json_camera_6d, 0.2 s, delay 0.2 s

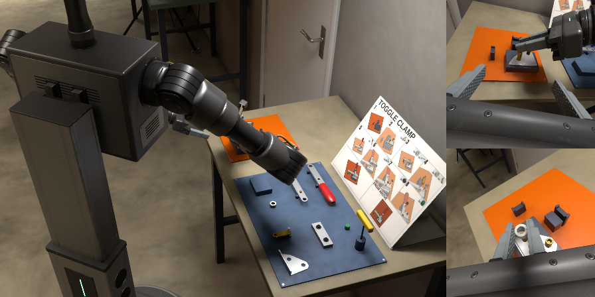R 61 -76 1938, 13 -3 99, 99 8 -13, 20. L -65 -83 1920, 92 27 28, 6 62 -79, 110. Camera 2086, -2 -79 -62
{"right": {"position": [0.061, -0.076, 1.938], "rotation": [0.072, -0.997, -0.036, 0.989, 0.076, -0.128], "gripper": 0.020}, "left": {"position": [-0.065, -0.083, 1.920], "rotation": [0.388, -0.740, -0.549, 0.062, 0.615, -0.786], "gripper": 0.110}}

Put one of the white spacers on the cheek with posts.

{"right": {"position": [0.060, -0.066, 1.944], "rotation": [0.072, -0.997, -0.036, 0.989, 0.076, -0.129], "gripper": 0.010}, "left": {"position": [-0.065, -0.083, 1.920], "rotation": [0.388, -0.740, -0.549, 0.062, 0.615, -0.786], "gripper": 0.110}}
